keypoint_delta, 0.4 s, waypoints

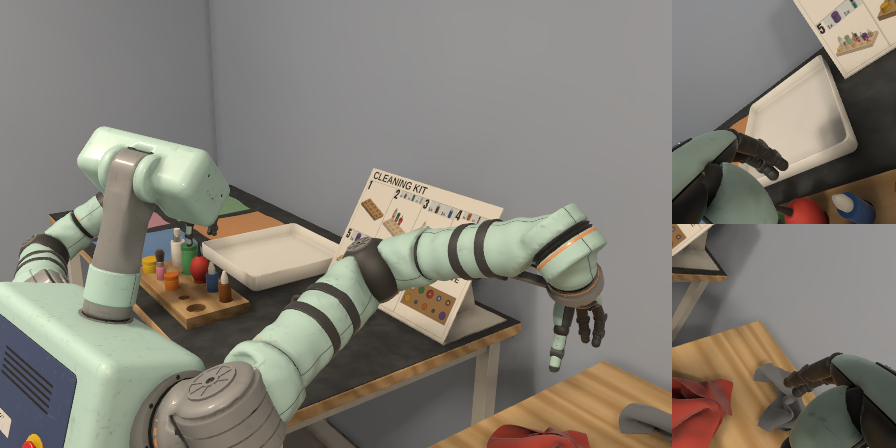R 309 428 767, 0 100 0, 70 0 72, 81, tips 13 -10 103, 18 89 104, 3 90 105. L -300 500 1409, 0 100 1, -46 1 -89, 68, tips 13 1 104, 17 -79 105, 3 -80 105. Base. Camera 1461, 0 32 95, 100 0 0

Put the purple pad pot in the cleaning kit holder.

R500500500501501500501501500 L648521444481500508524501489t500500500m500500500
